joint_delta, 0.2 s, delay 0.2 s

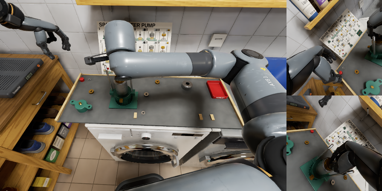R joints 70 46 -61 124 49 -93 79, 525 2 196, 0 -2 -100, 99 11 -1, 9, tips 17 34 123, 25 62 124, 6 57 125, -14 43 57. L joints 102 84 -89 106 107 -52 8, 618 217 276, -1 0 -100, -82 58 1, 52, tips 17 -12 124, 27 -81 125, 6 -81 125, -13 -40 66. Torso joints 645. Base. Head -12 52. Camera 124 -16 543, 61 -13 -78, -21 -98 0

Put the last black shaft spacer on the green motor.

R500500500500500500500504t500498500i500503500m500503500r500500500 L500500500500500500500501t500500500i500500500m500500500r500500500 B500500500
